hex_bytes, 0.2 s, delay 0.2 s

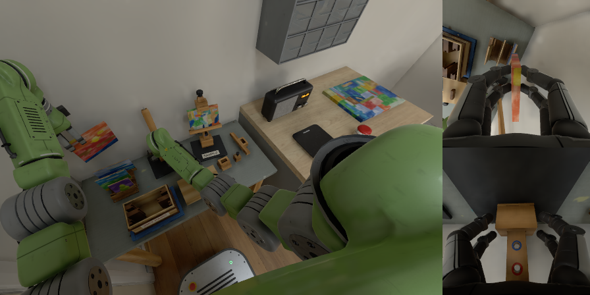R -286 741 513, -24 88 41, -86 0 -51, 76, tips 18 -46 147, 18 46 147, -18 46 147, -18 -46 147. L -499 485 377, -8 99 8, -77 -12 63, 10, tips 19 12 146, 18 -14 146, -18 -13 146, -18 12 146. Base. Camera 789, 0 81 59, 100 0 0

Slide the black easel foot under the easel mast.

800800800800800800A9980094D79380061D74780061D7488009E3747800800800800800800FFF800800800800800800800800800800800800800800800
